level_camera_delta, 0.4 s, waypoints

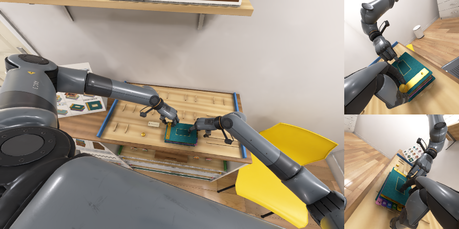R 141 646 312, -15 99 5, -94 -15 30, 47, tips 17 3 123, 27 89 124, 6 44 75, -13 40 67. L -17 634 366, -1 100 0, -97 -1 23, 24, tips 17 -27 123, 25 -67 124, 6 -67 124, -13 -40 66. Base. Head 19 56. Camera 704, 0 83 56, 100 0 0

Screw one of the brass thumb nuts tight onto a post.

R502505499500500498498t500500499i499496500m500500500r500500500 L503500498500452499499t500500500i500500500m500500500r500500500 B500500500 E501500
